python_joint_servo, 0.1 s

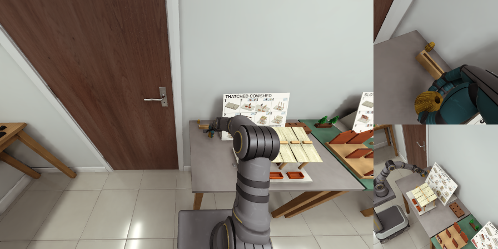R joints 8 33 5 97 -2 13 -2, 596 -15 49, 0 0 -100, 100 -1 0, 31, tips 13 17 104, 20 60 106, 5 61 105. Torso joints 485. Base. Camera 24 157 663, 74 -2 -68, -2 -100 0
arm.servo_j([0.132, 0.570, 0.086, 1.691, -0.037, 0.235, -0.034])
arm.gripper.move(0.031)
arm.move_thumb(0.013, 0.017, 0.104)
arm.move_index(0.020, 0.060, 0.106)
arm.move_middle(0.005, 0.061, 0.105)
torso.move(0.485)
base.move(0.000, 0.000, 0.000)

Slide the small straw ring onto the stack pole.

arm.servo_j([0.377, 0.374, 0.240, 1.840, 0.044, 0.307, -0.211])
arm.gripper.move(0.016)
arm.move_thumb(0.014, 0.030, 0.102)
arm.move_index(0.019, 0.053, 0.104)
arm.move_middle(0.005, 0.054, 0.103)
